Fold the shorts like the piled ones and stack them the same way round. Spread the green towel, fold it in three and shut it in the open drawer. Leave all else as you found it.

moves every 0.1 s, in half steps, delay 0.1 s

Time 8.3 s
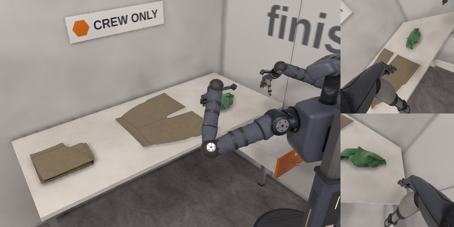C531 R644718685500600500481500598096t515488623i521606624m504606625r487607622l472604602e725694644 L546706607500600500519500402096t515512623i521394624m504394625r487393622l472396602e536710524

hold
B500500502
B500500506
B500500512
B500500519
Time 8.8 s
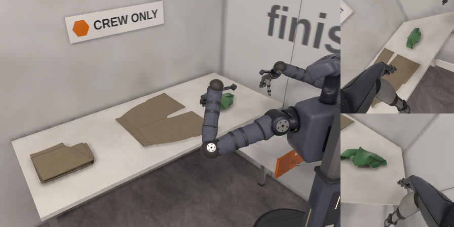C531 R643718684500600500480500598096t515488623i521606624m504606625r487607622l472604602e724694645 L546706605500600500520500402096t515512623i521394624m504394625r487393622l472396602e536710523

B500500525
R498500498 L500500498 B500500530
L500500498 B500500536
B500500542
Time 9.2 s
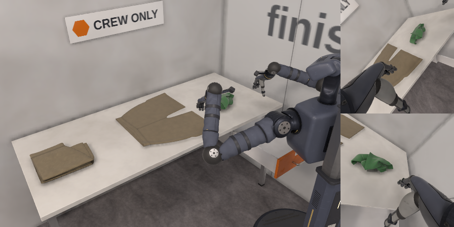C531 R630718681500600500473500596096t515488623i521606624m504606625r487607622l472604602e716695648 L540706595500600500528500404096t515512623i521394624m504394625r487393622l472396602e537710514

B500500547
L500500498 B500500551
B500500556
B500500561
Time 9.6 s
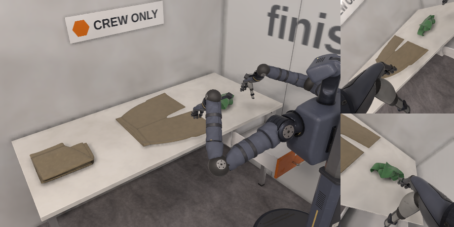C531 R609718674500600500459500591096t515488623i521606624m504606625r487607622l472604602e699695653 L533706574500600500541500409096t515512623i521394624m504394625r487393622l472396602e541710495

R498498498 L500498498 B500500565
B500500568
B500500572
B500500575
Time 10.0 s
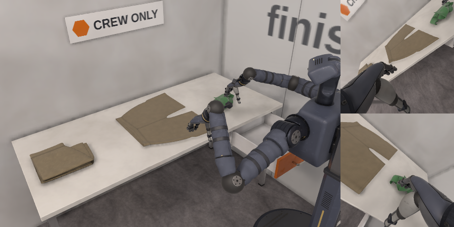C531 R582718658500600500441500581096t515488623i521606624m504606625r487607622l472604602e675694656 L528706545500600500559500419096t515512623i521394624m504394625r487393622l472396602e552710470

B500500577
B500500580
B500500582
B500500583
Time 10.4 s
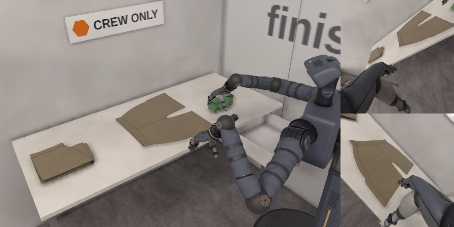C531 R555718633500600500424500564096t515488623i521606624m504606625r487607622l472604602e647694653 L529706510500600500577500436096t515512623i521394624m504394625r487393622l472396602e570710444

B500500584
L502500500 B500500585
B500500585
B500500584
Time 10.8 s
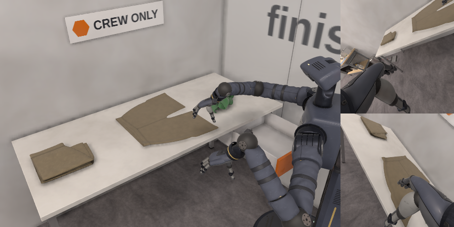C531 R534718600500600500410500543096t515488623i521606624m504606625r487607622l472604602e617694643 L540706475500600500590500457096t515512623i521394624m504394625r487393622l472396602e597710421

R500500500 B500500584
B500500583
B500500581
B500500578
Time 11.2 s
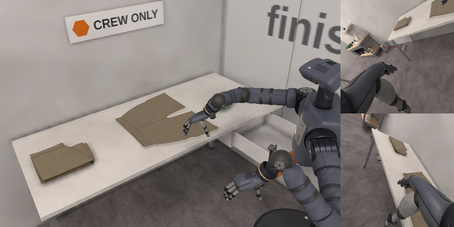C531 R522718563500600500402500519096t515488623i521606624m504606625r487607622l472604602e591694625 L560706443500600500598500482096t515512623i521394624m504394625r487393622l472396602e628710405

B500500576
B500500573
B500500569
B500500565
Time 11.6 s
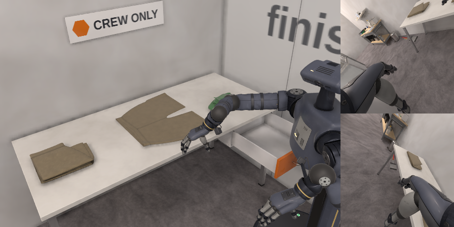C531 R519718528500600500400500496096t515488623i521606624m504606625r487607622l472604602e572694604 L583706420500600500600500504096t515512623i521394624m504394625r487393622l472396602e659710399

B500500562
R500500502 B500500558
B500500553
R500500502 L498500500 B500500548
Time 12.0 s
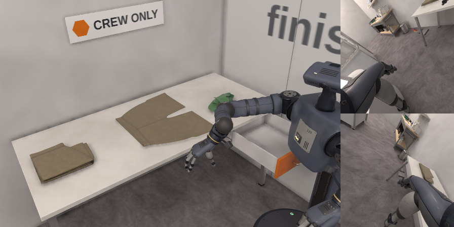C531 R523718503500600500402500479096t515488623i521606624m504606625r487607622l472604602e561694584 L603706407500600500598500521096t515512623i521394624m504394625r487393622l472396602e685710399

B500500542
B500500537
B500500532
R500500502 B500500526
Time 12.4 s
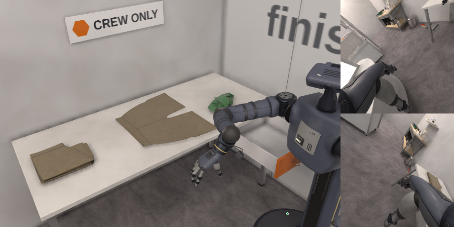C531 R529718481500600500406500465096t515488623i521606624m504606625r487607622l472604602e555694569 L622706398500600500594500535096t515512623i521394624m504394625r487393622l472396602e703710402

L498498502 B500500520
R498500504 B500500514
B500500508
L498500502 B501500500
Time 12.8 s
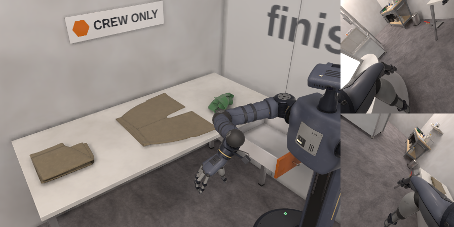C531 R532718474500600500408500460096t515488623i521606624m504606625r487607622l472604602e553695561 L630706396500600500592500540096t515512623i521394624m504394625r487393622l472396602e712710404

B507500490
B515500478
R494502501 B524499466
L492502499 B532499454
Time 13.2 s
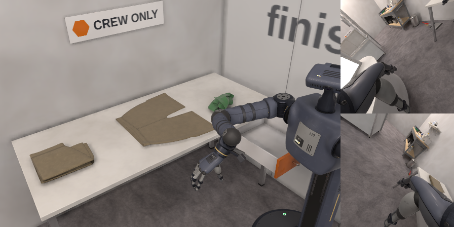C531 R528718477500600500407500463096t515488623i521606624m504606625r487607622l472604602e551695563 L624706396500600500593500537096t515512623i521394624m504394625r487393622l472396602e706710402

R492502503 L492500501 B539498445
R496502502 B544497437
L496500502 B549497431
R498502504 B552497428
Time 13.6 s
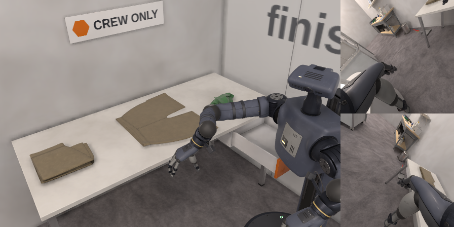C531 R501718500500600500402500481096t515488623i521606624m504606625r487607622l472604602e542695578 L579706402500600500598500519096t515512623i521394624m504394625r487393622l472396602e668710392

B554496425
B554496423
B552496427
B549497432
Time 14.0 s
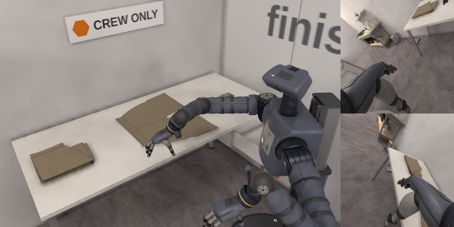C531 R475718533500600500400500504096t515488623i521606624m504606625r487607622l472604602e533695600 L528706420500600500600500496096t515512623i521394624m504394625r487393622l472396602e613709390

B545497438
B540498445
L504498500 B533498455
B524499466
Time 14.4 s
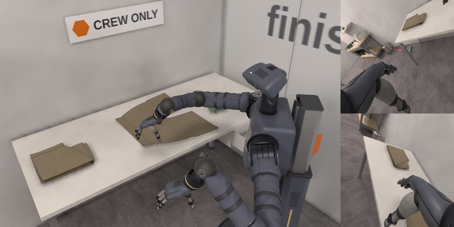C531 R460718563500600500403500522096t515488623i521606624m504606625r487607622l472604602e529695619 L492706442500600500598500478096t515512623i521394624m504394625r487393622l472396602e567709398

R504496498 B516499478
L507498495 B507499490
R503496494
hold
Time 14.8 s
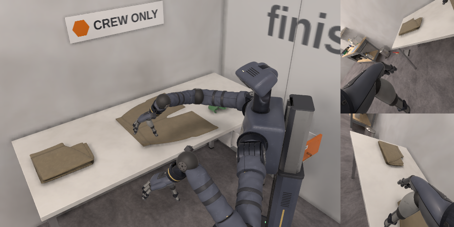C531 R456718573500600500404500528096t515488623i521606624m504606625r487607622l472604602e529695627 L482706450500600500596500472096t515512623i521394624m504394625r487393622l472396602e550710404

hold
hold
hold
hold
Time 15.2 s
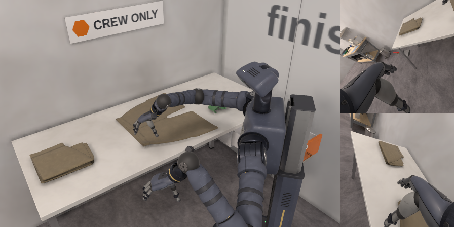C531 R457718573500600500404500528096t515488623i521606624m504606625r487607622l472604602e529695626 L482706450500600500596500472096t515512623i521394624m504394625r487393622l472396602e551710404

hold
B502500498
B508500492
B518500481
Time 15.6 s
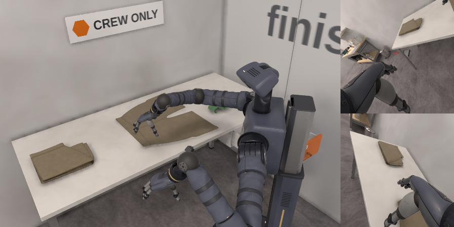C531 R457718573500600500404500528096t515488623i521606624m504606625r487607622l472604602e529695627 L482706450500600500596500472096t515512623i521394624m504394625r487393622l472396602e550710404

B528499470
R495506507 L493502507 B538499461
R497504506 B546498454
B554498445
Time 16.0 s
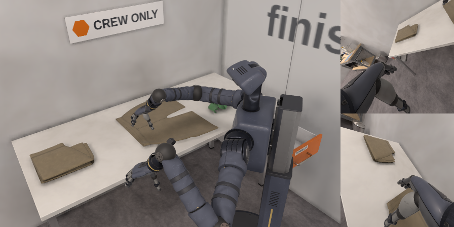C531 R449718594500600500408500539096t515488623i521606624m504606625r487607622l472604602e527695637 L460706469500600500592500461096t515512623i521394624m504394625r487393622l472396602e527710413

L498500504 B559497437
R498502504 B563496430
B566496426
L500498504 B567496427
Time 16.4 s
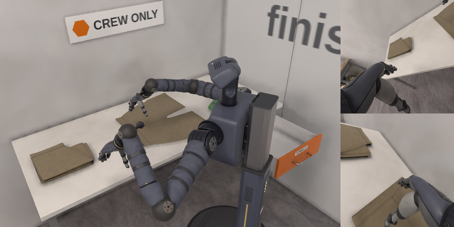C531 R441718634500600500418500557096t515488623i521606624m504606625r487607622l472604602e526695659 L426706510500600500583500444096t515512623i521394624m504394625r487393622l472396602e483710439

B565496428
B562496430
R504498500 B558496436
B552497443
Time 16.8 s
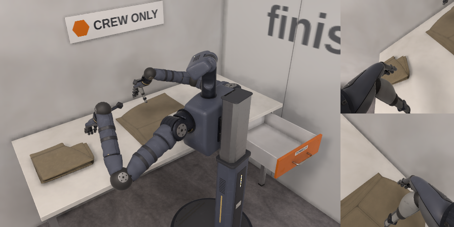C531 R441718678500600500432500573096t515488623i521606624m504606625r487607622l472604602e530695684 L399706560500600500568500427096t515512623i521394624m504394625r487393622l472396602e439709479

B545498452
L503498496 B536498461
R501496494 L503498494 B526499470
L503498494 B516499483
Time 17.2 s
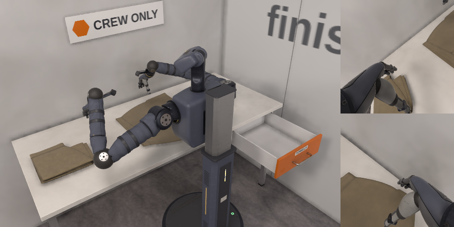C531 R446719706500600500443501582096t515488623i521606624m504606625r487607622l472604602e535695701 L388706595500600500557499418096t515512623i521394624m504394625r487393622l472396602e414709512

R499496492 L503498492
R499496494
hold
hold
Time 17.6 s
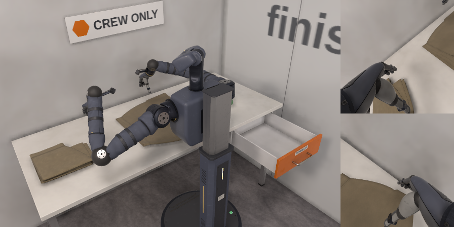C531 R446718708500600500444500583096t515488623i521606624m504606625r487607622l472604602e536695704 L387706598500600500556500417096t515512623i521394624m504394625r487393622l472396602e410710518

hold
hold
hold
hold
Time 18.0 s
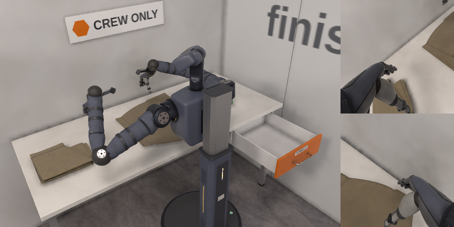C531 R447718709500600500444500583096t515488623i521606624m504606625r487607622l472604602e536695704 L387706599500600500556500417096t515512623i521394624m504394625r487393622l472396602e410710519

hold
hold
R508510519t500501500i500499500r500499500l500499501 L506514530t500499500i500501500r500502500l500501501 B500500500
R515518537t500507502i500497501m500498500r500497500l500498501 L511526555t500493502i500503501m500502500r500503500l500502501
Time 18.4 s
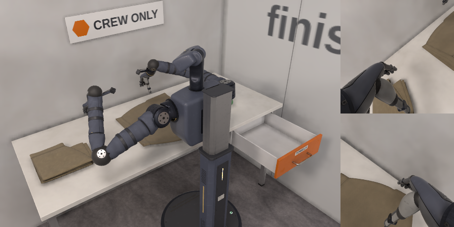C531 R447718709500600500444500583096t515488623i521606624m504606625r487607622l472604602e536695704 L388706599500600500556500417096t515512623i521394624m504394625r487393622l472396602e410710519

R518524546t500502501m500497500 L512532567t500498501m500503500
R518524546t500502501i500497501m500496500r500497500l500499501 L512532569t500498501i500503501m500504500r500503500l500501501
R517522542t500504501i500496501m500500501r500498500l500499501 L512532567t500496501i500504501m500500501l500501501
R517522540t500511502i500494501m500500501r500497500l500497501 L510532565t500489502i500506501m500500501r500503500l500503501
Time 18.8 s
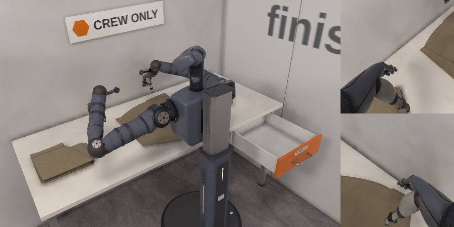C531 R451723719500600500444500583096t515492624i521602625m504603625r488603622l472603603e541697705 L390713614500600499556499417096t515508624i521398625m504397625r488397622l472397603e407700520

R517522542t500503501i500499501m500499500l500498501 L510532565t500497501i500501501m500501500l500502501
R517522544t500510502i500496501m500495500r500497500l500498501 L512530567t500490502i500504501m500505500r500503500l500502501
R517522544t500497498i500500499m500497499l500501500 L512530567t500503498i500500499m500503499l500499500
R517522544t500498498i500498499m500496499r500497500 L510532567t500502498i500502499m500504499r500503500e486414564
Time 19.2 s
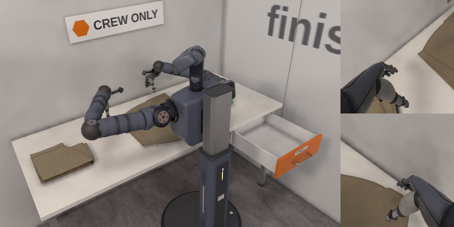C531 R454728728500600500444500583083t515501626i521597627m504601626r488600622l472600605e546700706 L392720628500600499556499417083t515499626i521403627m504399626r488400622l472400605e403678526

R515522542t500496498i500501499m500501499l500498501 L510534567m500504500l500501501
R517522542t500508501i500495501m500496500r500497500l501496502 L512532567t500493501i500504501m500504501r500503500l500504502
R517522542t500501500i500498500m500496500l500498501 L512530567t500499500i500501500m500503500l500502501
R517522544t500507500i500497500m500497500r500497500l500497502 L512530567t500493501i500503501r500503500l501504502
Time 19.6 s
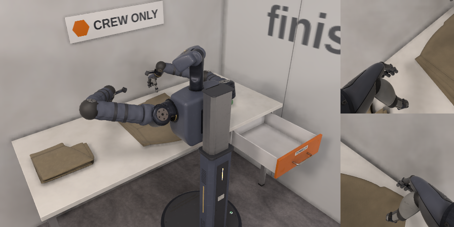C531 R458733738500600500444500583079t515502625i521594626m504598625r488596622l472598606e550702707 L395727642500600499556499417080t515499625i521405626m504404626r488404621l472402606e400661542

R517522544t500498499i500501499m500497500l500498501 L512532567t500501499i500500499m500502499l501502501
R517522542t500506500i500497500m500496500r500497500l500496502e512502503 L512532567t500494500i500502500m500502500r500503500l500504502
R515522542t500517500i500491501m500492500l500498501e510498503 L510532567t500481499i500509500m500506500l500502501
R515522542t500501500i500499500m500499500r500496500l500497501 L512532567t500501500i500501500m500501500r500504500l500503501
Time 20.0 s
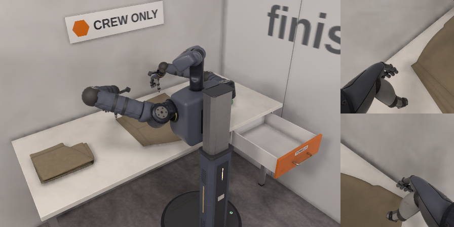C531 R462738747500600500444500583072t515505625i521592626m504593625r488593622l472594607e553703707 L397734657500600499556499417073t515495625i521407626m504407625r488407621l472406607e399655561

R517522542t500504500i500497500m500498500 L512532565t500495500i500504500m500504500
R517522542t500492499i500500499m500498500r500497500l500498501 L512530565t500508499i500500499r500503500l500502501
R517522542 L512530565t500504499
R517522542t500497499i500499499m500497500r500497500l500497501 L512530565t500503499i500501499m500503500r500503500l500503501
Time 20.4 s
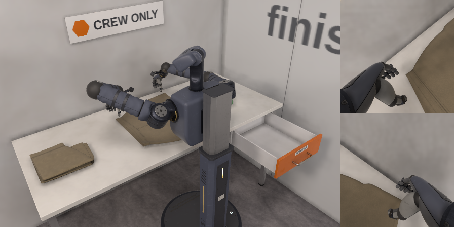C531 R465743757500600500444500583065t515508625i521588626m504589625r488590622l472592608e554704707 L400741672500600499556499417065t515491625i521412625m504411625r488410621l472408608e400655579

R517522542t500504500i500499500m500499500 L510532565500502500500i500501500
R515520540t500501500m500499500 L509530561t500499500
R509512525 L507518537
R503504508
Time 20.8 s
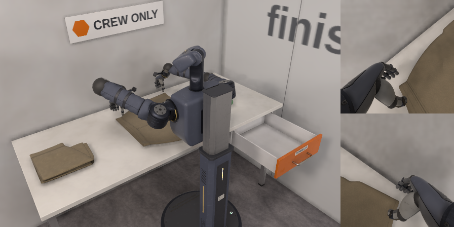C531 R469748766500600499444500583064t515508624i521587625m504587625r488587622l472589609e553706707 L402748685500600499555499416065t515493624i521413625m504413625r488413621l472411609e403659595

hold
hold
hold
hold
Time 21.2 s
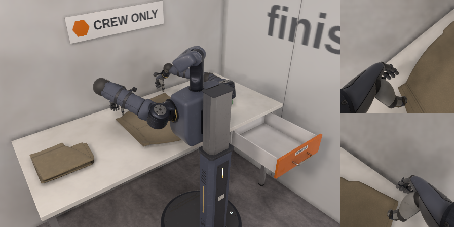C531 R469748766500600500444500583064t515507624i521587625m504587625r488587622l472589609e553706707 L402748685500600499555499417065t515493624i521413625m504414625r488413621l472411609e404659596

hold
hold
hold
R502510502 L500510498
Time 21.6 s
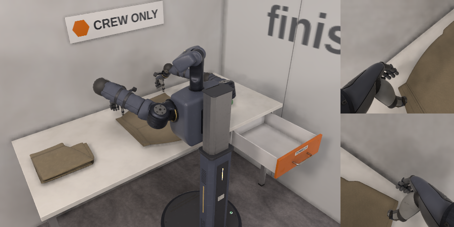C531 R469748766500600500444500583064t515507624i521587625m504587625r488587622l472589609e553706707 L402748686500600499555499417065t515493624i521413625m504414625r488413621l472411609e404659596

R504520503 L498520498
R504524503 L498524496
R502524502 L498520496
R502524500
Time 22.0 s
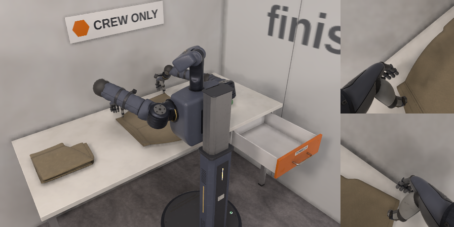C531 R470752767500600500444500583064t515507624i521587625m504587625r488587622l472589609e553707707 L402752685500600499555499417065t515493624i521413625m504414625r488413621l472411609e403661597

R502520500
R502512500 L500500500
hold
hold
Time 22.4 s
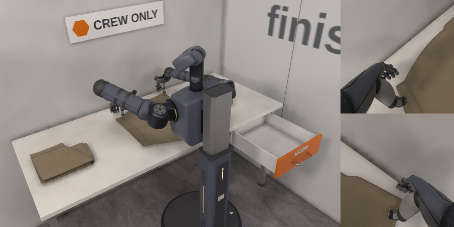C531 R470756767500600500444500583064t515507624i521587625m504587625r488587622l472589609e554709706 L402753685500600499555499417065t515493624i521413625m504414625r488413621l472411609e403662597

hold
hold
hold
R500498500
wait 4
L496496497502500500500
L487488492
L478480487502500502500
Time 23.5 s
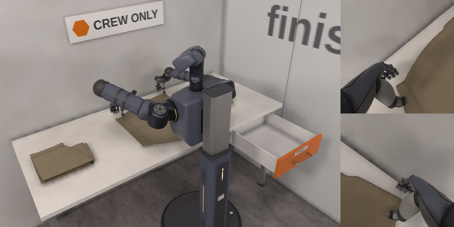C531 R470756767500600500444500583064t515507624i521587625m504587625r488587622l472589609e554709706 L401753685500600500555500417065t515493624i521413625m504414625r488413621l472411609e403662596

L470474482504498502500e495484472
L463468474504498502500e496476464
L456462469506500501500e497474456
L451456464506498501500e495474446
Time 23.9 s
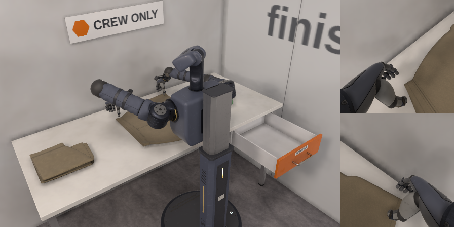C531 R470756767500600500444500583064t515507624i521587625m504587625r488587622l472589609e554709706 L395747681499600503556503417065t515493624i521413625m504414625r488413621l472411609e402658590

L449450458508498501500e496474438
L446448450510498501500e498474432
L445446444510496501500e501476425
L446444438510494503500e502480419
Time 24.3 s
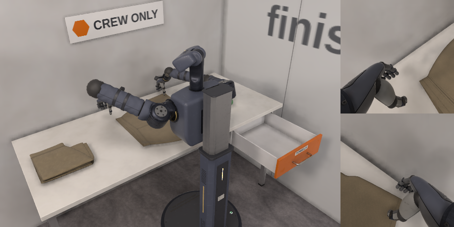C531 R470756767500600500444500583064t515507624i521587625m504587625r488587622l472589609e554709706 L383737672498600509557509418065t515493624i521413625m504414625r488413621l472411609e401653576

L448448434510492503500e506486415
L449452428508490503500e508492414
L450460421506490503500e510498414
L454466417502486504500e512504416
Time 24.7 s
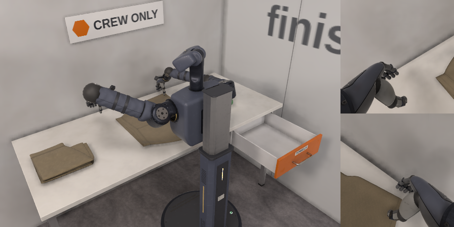C531 R470756767500600500444500583064t515507624i521587625m504587625r488587622l472589609e554709706 L372725658496598517561516423065t515493624i521413625m504414625r488413621l472411609e402650558

L459476414498484504500e514512420
L465484414496484502500e515520424
L474492417496484500500
L484500421494484499500
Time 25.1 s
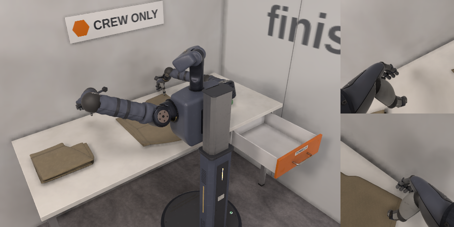C531 R470756767500600500444500583064t515507624i521587625m504587625r488587622l472589609e554709706 L362719639491598518569519430065t515493624i521413625m504414625r488413621l472411609e404653539

L494508430494486497500e509540444
L503514443493490495500e508546449
L513520456493494493500e505552457
L520522469493496493500e502556466
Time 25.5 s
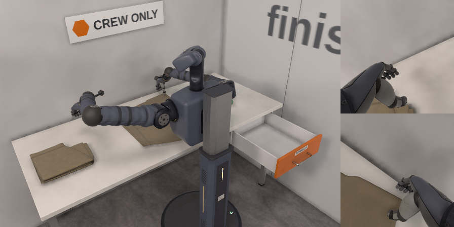C531 R470755767500600500444500583064t515507624i521587625m504587625r488587622l472589609e554709706 L361721624492599514576515436065t515493624i521413625m504414625r488413621l472411609e407662526

L526522481495500493500e499556478
L531522492495504493500e496556486
L536518502495506493500e493556495
L542516511495510493500e490558501
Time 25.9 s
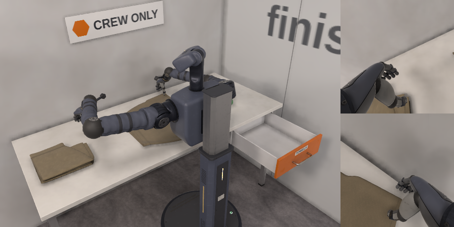C531 R470756767500600500444500583064t515507624i521587625m504587625r488587622l472589609e554709706 L366726619498599510576509436065t515493624i521413625m504414625r488413621l472411609e407674520

L543512519495512495500e487552510
L541508523496512497500e484544518
L541506525494512499500e486542518
L541502525496514498500e485538524
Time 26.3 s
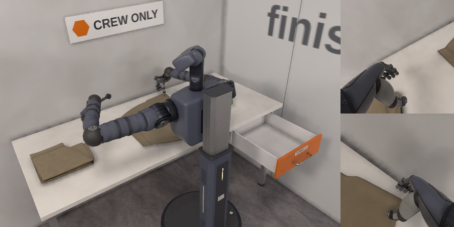C531 R470756767500600500444500583064t515507624i521587625m504587625r488587622l472589609e554709706 L375728623502600507571503430065t515493624i521413625m504414625r488413621l472411609e404685522

L537498526496514500500e487528524
L535496524496514502500e487522526
L533494522496514502500e489518522
L529494521496512502500e489514524
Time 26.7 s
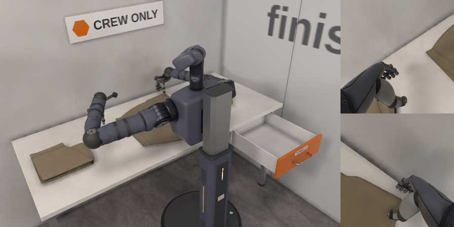C531 R470756767500600500444500583064t515507624i521587625m504587625r488587622l472589609e553709706 L384728628502600503563501423065t515493624i521413625m504414625r488413621l472411609e402692527

L524494517496510502500e491510521
L520494514498508502500e494506515
L515496510498506500500e494504515
L511496507498504500500
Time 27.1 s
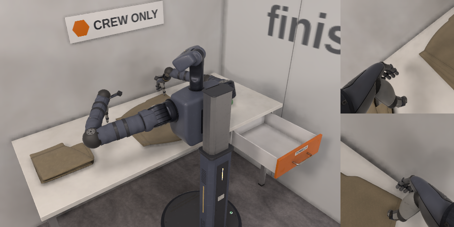C531 R470756767500600500444500583064t515507624i521587625m504587625r488587622l472589609e554709706 L389727632500600501557500418065t515493624i521413625m504414625r488413621l472411609e400694532

L504498503
hold
hold
L508502529
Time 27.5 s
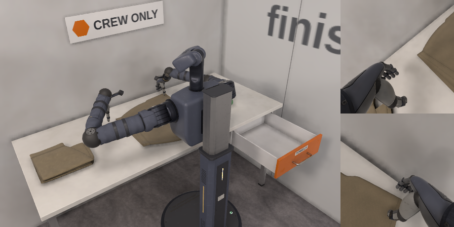C531 R470756767500600500444500583064t515507624i521587625m504587625r488587622l472589609e554709706 L391727633500600500556500417065t515493624i521413625m504414625r488413621l472411609e399695533

L513504561
R500502500 L515508575
L513510571
L514512565
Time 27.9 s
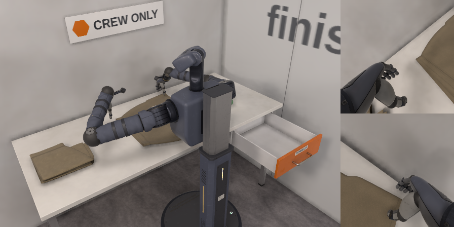C531 R470756766500600500444500583064t515507624i521587625m504587625r488587622l472589609e554709706 L393728643501600500556499417065t515493624i521413625m504414625r488413621l472411609e396702546

R502498498500502500500 L513516561
L513520557
L513522555500502502500
L511524553
